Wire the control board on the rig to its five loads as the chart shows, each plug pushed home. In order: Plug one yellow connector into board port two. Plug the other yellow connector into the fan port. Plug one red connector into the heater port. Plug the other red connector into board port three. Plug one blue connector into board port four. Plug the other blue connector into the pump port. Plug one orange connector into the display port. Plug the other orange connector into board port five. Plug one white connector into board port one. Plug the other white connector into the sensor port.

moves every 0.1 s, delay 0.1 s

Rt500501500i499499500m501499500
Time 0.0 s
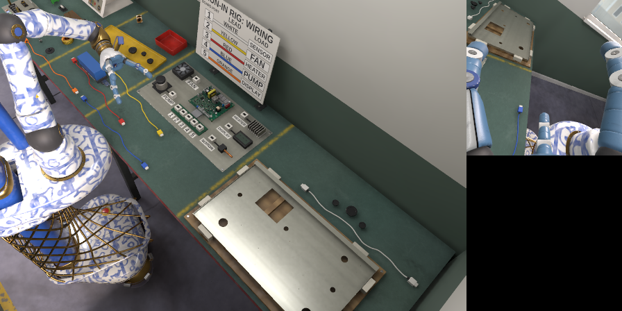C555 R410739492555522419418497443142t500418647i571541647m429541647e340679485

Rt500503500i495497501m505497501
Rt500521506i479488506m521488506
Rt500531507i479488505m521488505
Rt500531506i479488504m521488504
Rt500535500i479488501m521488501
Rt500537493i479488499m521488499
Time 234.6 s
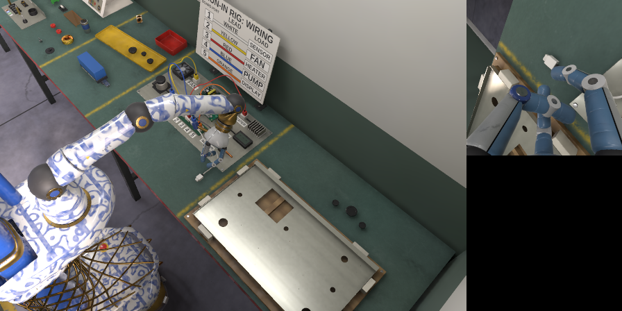C555 R473804453456578457555562556027t500528602i517509647m485508647e427734452

R496508496500500500500
hold
hold
R500500501
Ri501501500m497502500
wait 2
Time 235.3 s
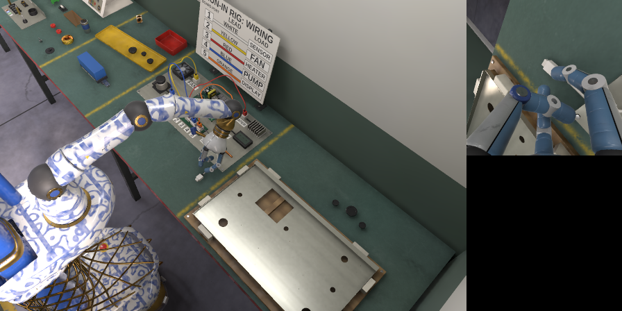C555 R471807452456578456555562555028t500528602i517509647m484509647e426734453

Ri501501500
hold
hold
hold
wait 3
R496511496
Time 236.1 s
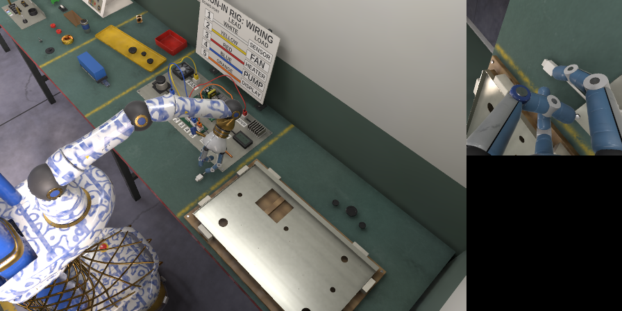C555 R471807452456578456555562555031t500528603i518510647m482510647e426734453

R492521493500499501500
R492521493
R494514495
R496509496
R498505498
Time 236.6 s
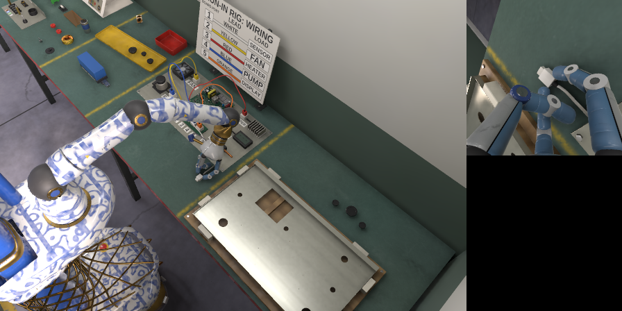C555 R468815449455578456554563556031t500528602i518511647m482510647e425734454

hold
hold
hold
Ri489494499m511494499
hold
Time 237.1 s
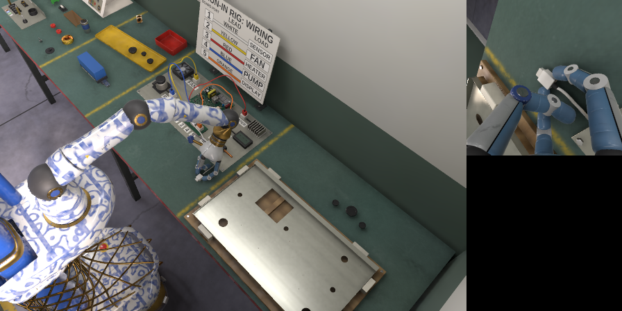C555 R468816449455578456554563556031t500528603i518510647m482510647e425734454

Ri489493498m511494498
Ri486494496m515494496
Ri484495494m517496494
Rm516497494
Ri484498494
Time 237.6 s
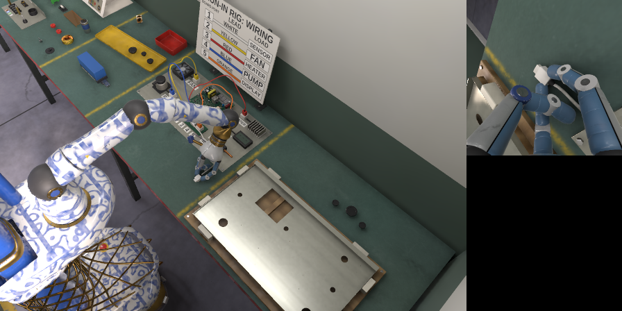C555 R468816449455578456554563556024t500528603i515504649m485504649e425734454

hold
hold
Ri480493490m520493490
hold
Rm520494490
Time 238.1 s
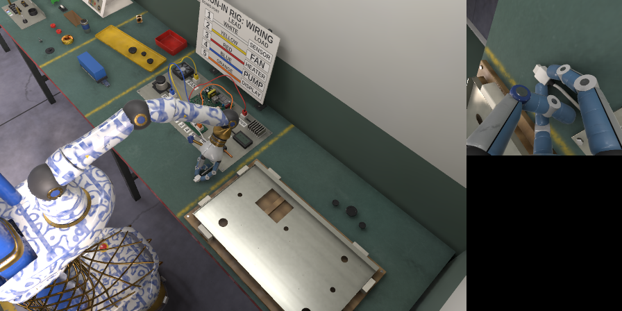C555 R468816449455578456554563556023t500528602i515503649m485503649e425734454

Ri481497491m519497491
Rm519498491
hold
hold
hold
hold
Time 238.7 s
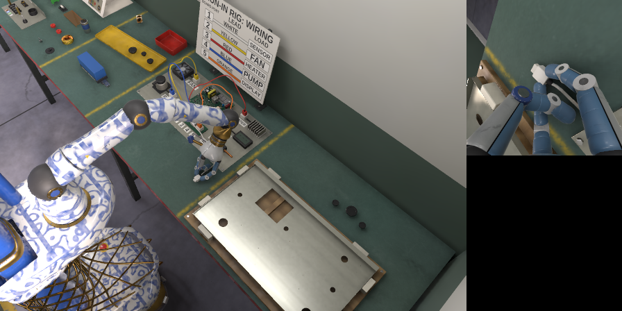C555 R468816449455578456554563556023t500528603i515501648m486501648e425734454

hold
Rt500500499i484498492m516498492
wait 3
Rt500500501
hold
hold
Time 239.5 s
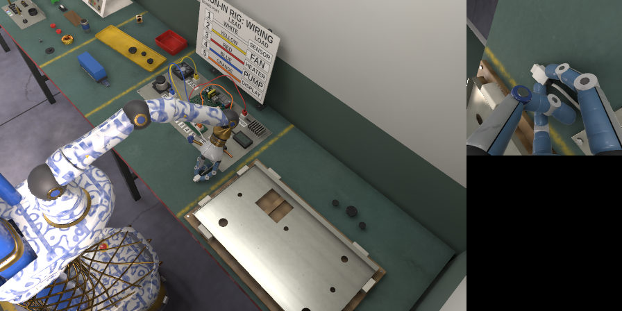C555 R468816449455578456554563556023t500528602i515501648m485501648e425734454

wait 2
Rt500500498i483498491m517498491
Rt500500499i482497491m517497491
hold
Rt500500501
Rm517498492
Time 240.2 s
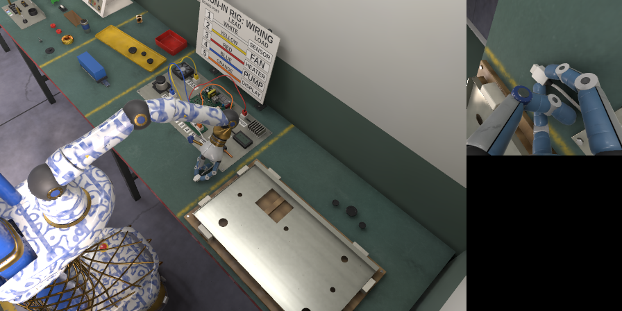C555 R468816449455578456554563556023t500528601i515501647m485501647e425734454

hold
hold
hold
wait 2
R500491500
R500480501500499499500
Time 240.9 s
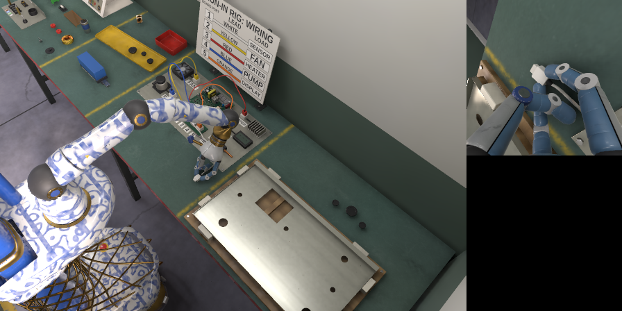C555 R468816449455578456554563556023t500529602i515501647m485501647e425734454

R498465505498498495500
R496455511496497490500e473465513
R495450517496496485500e465459515
R495450520496496483500e462461513
R495451521497496482500e461463509
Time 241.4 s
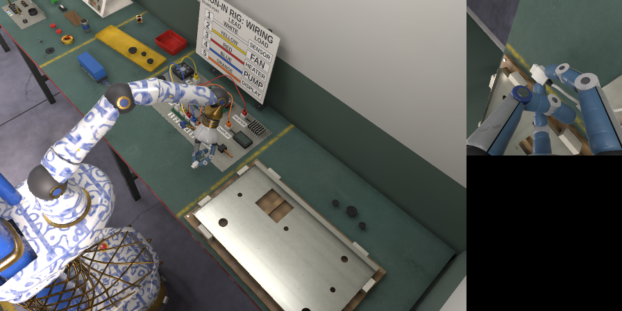C555 R467796454471582451562555556023t500529602i515501647m485501647e415719458

R494453523499497482500e461467506
R493454525501497482500
R494455526502497483500
R494458526504497483500
R494460527506497483500
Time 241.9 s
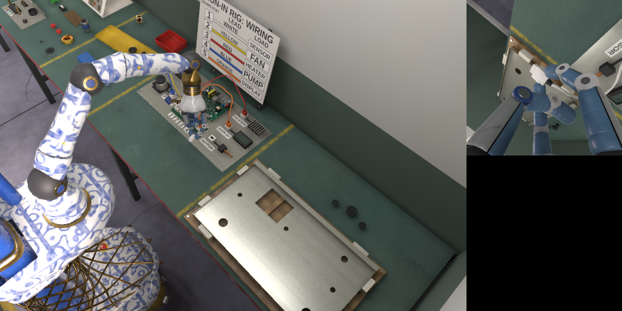C555 R465771467502587451573532561023t500529602i515501647m485501647e395701460

R493462527508497484500
R494464527509497484500
R497467527511497485500
R502471527512497486500
R512482525513496487500
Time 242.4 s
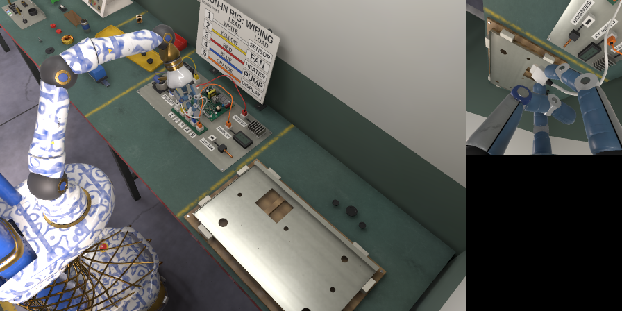C555 R463752482530590467574500567023t500529602i515501647m485501647e380690455

R521495522514496488500
R526509515515496489500
R526519509515495490500
R522526504516495490500
R517530501517495491500
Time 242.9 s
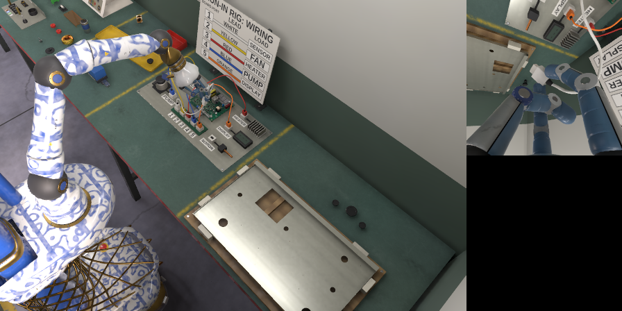C555 R474753491548587490567471568023t500529602i515501647m485500647e378687451

R510533498517494492500
R504534496517494492500
R498536495517494493500
R496537494518493495500
R497536494517493496500
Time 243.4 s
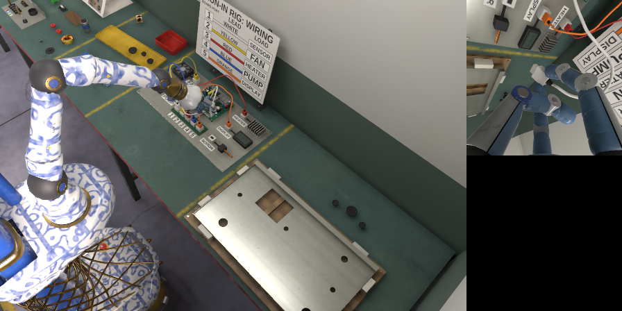C555 R478772491560577523554441560023t500529602i515501647m485500647e379683444

R498535493516494495500
R497536495517493496500e549507465
R497538496518492497500e553515468
R497541498515493499500e551523479
R497544499511495500500
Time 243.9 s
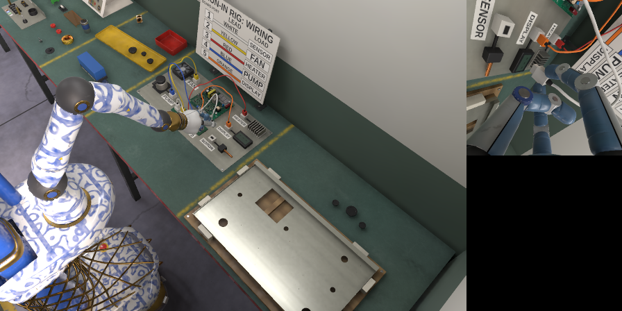C555 R478791490560562550543422545023t500529602i515501647m485500647e399685429

R497537499506497500500
R498526498
R499513498
hold
hold
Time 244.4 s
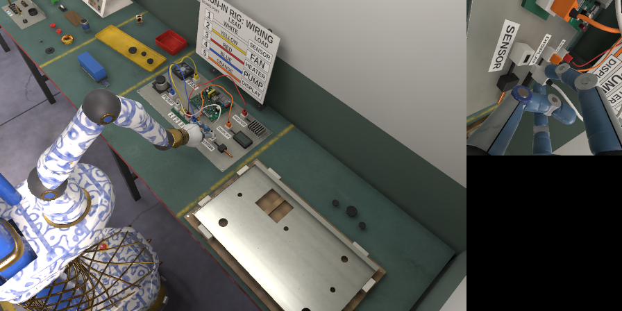C555 R477804489559558556542419540023t500529602i515501647m485500647e413695428

hold
R500504502500499500500
R499508503501498500500
R499509502
R500508500
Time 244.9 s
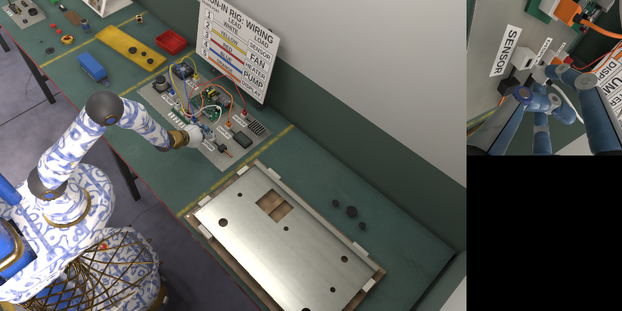C555 R477806490558558558541418540023t500529602i515501647m485500647e415696428

R500506500
R500505500
hold
hold
hold
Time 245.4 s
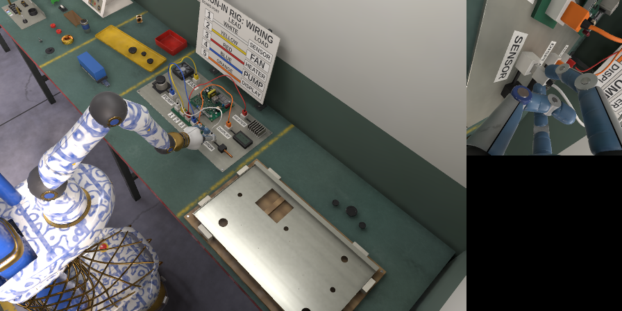C555 R477808490558557558541418540023t500529602i515501647m485501647e416698429

R499503501496500497500
R499504502493500495500
R501503503493500501500
R503502502495501509500
R504503499500501511500
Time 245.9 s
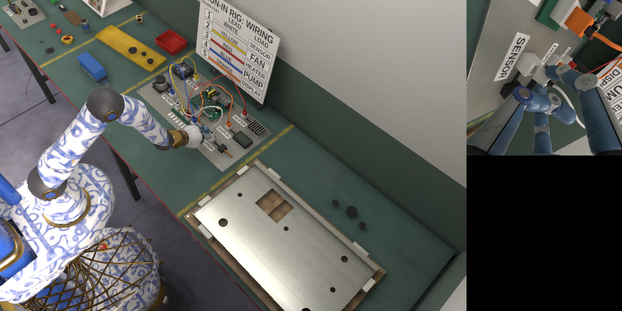C555 R477809491558561554540421546023t500529602i514502647m485502647e414698433

R503503498505500508500
R502504496509500503500
R499505496511500498500
R497506497509500493500
R497506499505500490500
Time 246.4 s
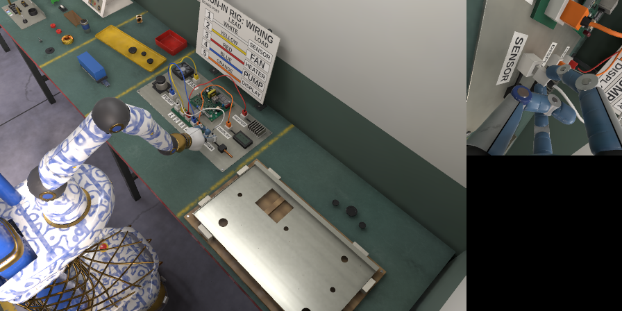C555 R477809490555557561545418536023t500529602i514503647m485502647e419699425

R497504500500500490500
R498504502495501492500
R500503503491501497500
R501502504488501503500
R503501504490500509500
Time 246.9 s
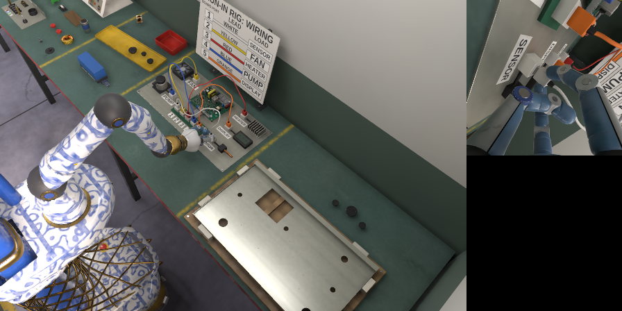C555 R476810490562552559534415539023t500528602i514503647m485502647e419701430

R504502503494501511500
R503503499501501506500
R500504498507500500500
R500505497506500498500
R500504499503500499500
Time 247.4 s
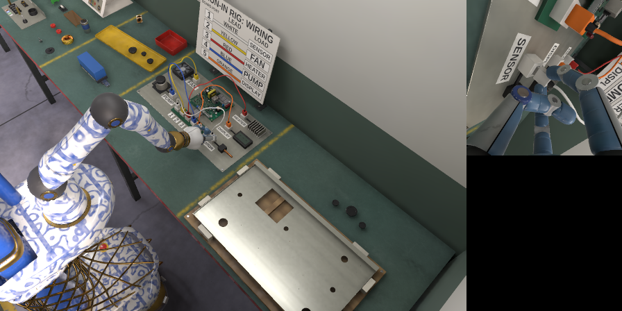C555 R477810490558558557541419541023t500529602i514504647m485503647e417699428

hold
R500503500
hold
R500503500499500500500
R500503501497500498500
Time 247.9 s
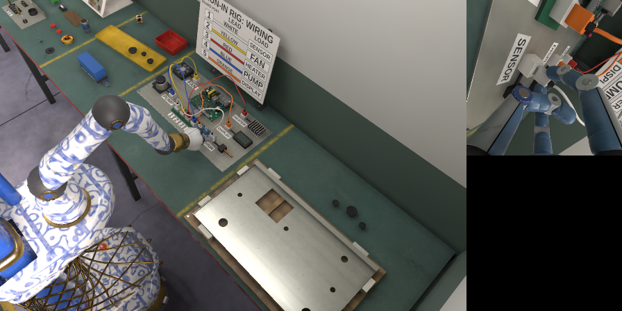C555 R477810490558557558541418540023t500528602i514504647m485503647e418700428

R499503502495500498500
R501503502494500503500
R503503502495500508500
R504503500498500509500
R503503499502501506500
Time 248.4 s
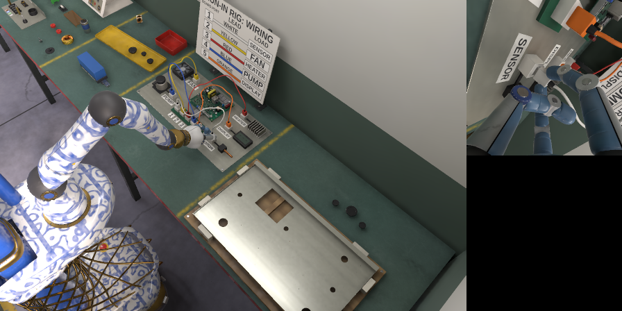C555 R477810491555563554544423546023t500529602i514504647m485503647e416698429

R501504498506500501500
R498505497509500496500
R497506497509500492500
R497506498506500490500
R498504500502500492500
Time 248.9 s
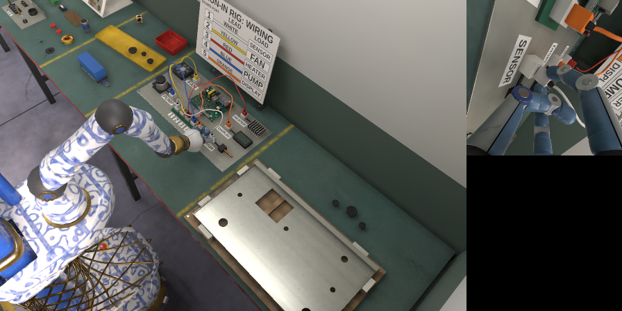C555 R476810490558553561540416536023t500529602i514503647m485502647e420701425

R499503501498500496500
R501502502494500501500
R503502503492501506500
R504501503492501509500
R503501502493500511500
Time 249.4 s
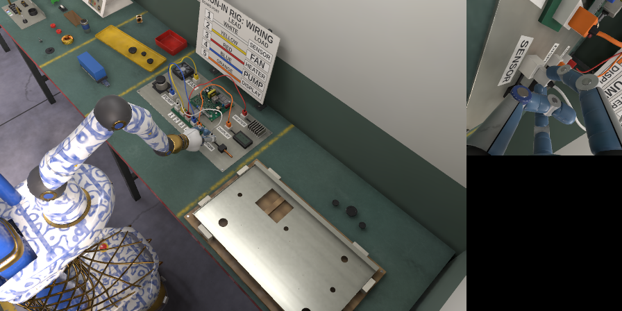C555 R477810490559557557539418541023t500528602i514504647m485502647e419701428

R503502501496500508500
hold
R500504499503500498500
R499505498506500494500
R499505498507500493500
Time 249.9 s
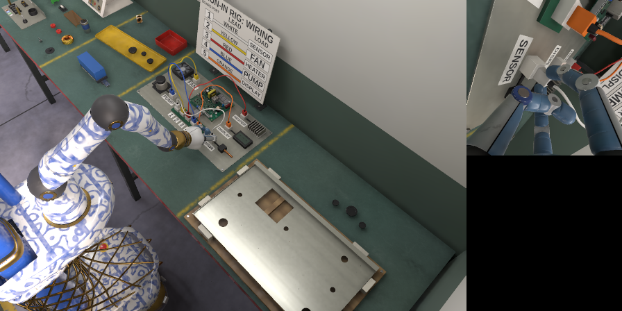C555 R477810490556561557543421543023t500529602i514503647m485502647e418699427

R499505499504500495500
R500504500500500499500
R501503501497500503500
hold
hold
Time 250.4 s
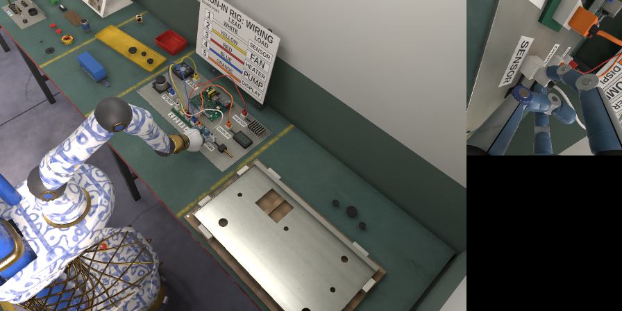C555 R477811490558557558540418540023t500528602i514503647m485502647e420701427

hold
R501499501
R501497501
R501497501
hold
hold
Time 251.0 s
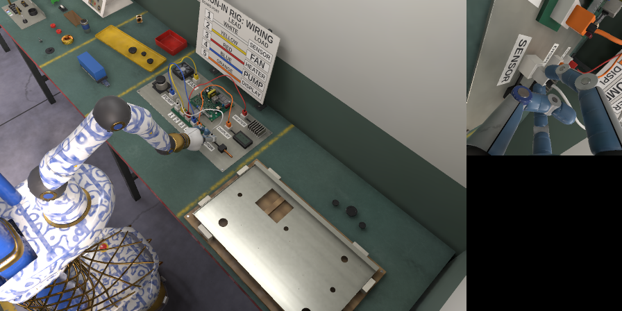C555 R477810490557558558541418541023t500529602i514501647m485500646e419700427

hold
Ri502503499m497503499
Rt500500499i508505499m492505499
Ri508505499m492505499
Ri509506499m491506499
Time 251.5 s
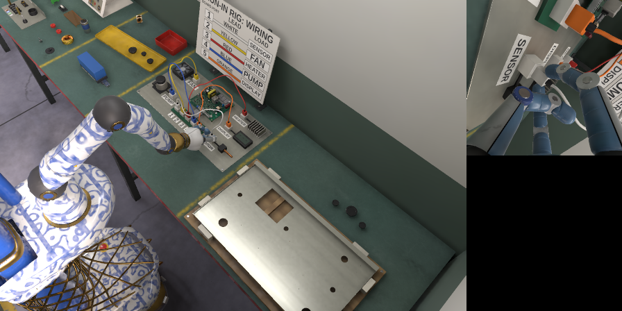C555 R477810490557558558541418541026t500528602i517502646m483501646e419700427

Ri503505501m498505501
Ri498504501m503504501
Rt500500501i496503502m505503502
Ri496501501m504502501
Ri497501500m503501500
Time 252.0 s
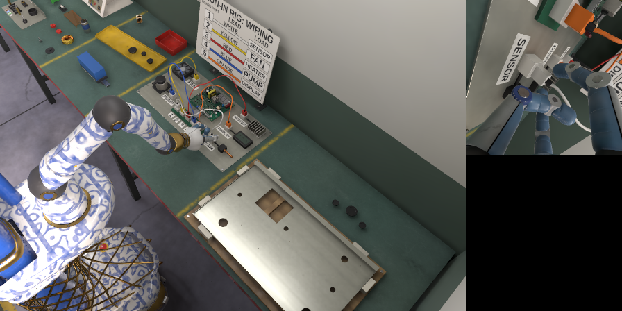C555 R477810490557558558541418541034t500528601i521509647m479509646e419700427

Rm502501500
hold
hold
R495495495
R489489489
R483478483
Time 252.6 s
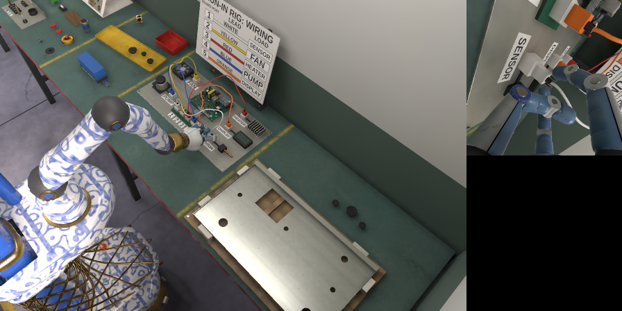C555 R475808489558558558541418541031t500529602i518510647m482510647e418699426

R479470479
R480463480
R481459484
R480458492
R476459499
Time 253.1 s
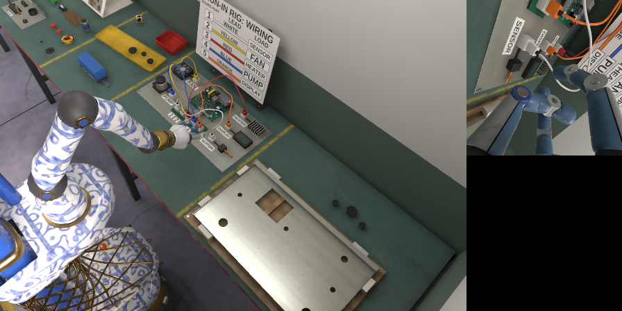C555 R465791480558558558541418541031t500529602i518510647m482510647e403684418

R471463508
R467467514
R466471517
R468475518
R476482514
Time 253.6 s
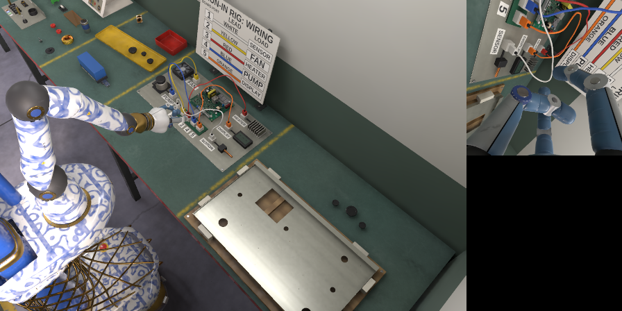C555 R451774484558558558541418541031t500528602i518510647m482510647e378674415

R485489509
R493495504
hold
hold
hold
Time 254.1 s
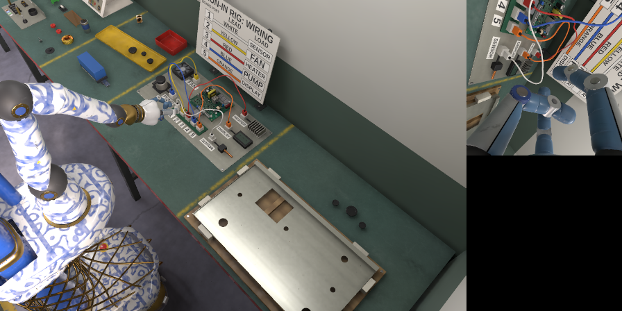C555 R443769488557558558541418541031t500529602i518510647m482510647e369672413

hold
hold
hold
hold
hold
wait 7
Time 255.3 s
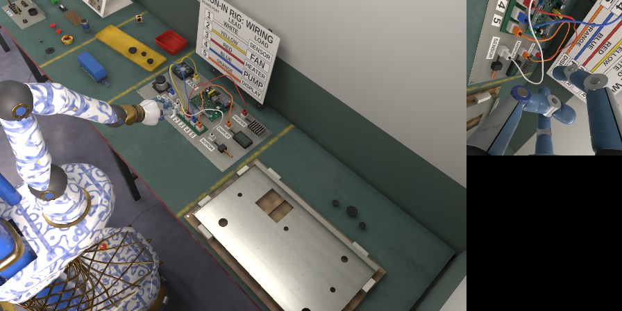C555 R444769488557558558541418541031t500529602i518510647m482510647e369672414

hold
hold
hold
hold
hold
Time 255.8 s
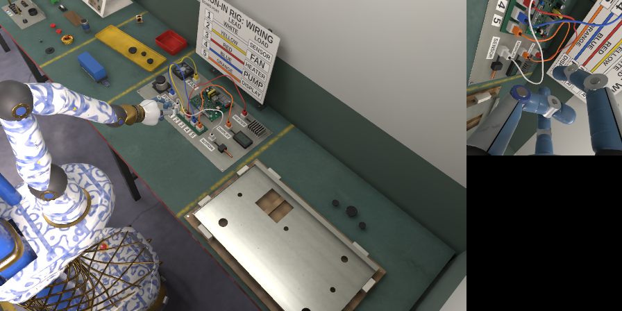C555 R444769488557558558541418541031t500529602i518510647m482510647e369672414

done
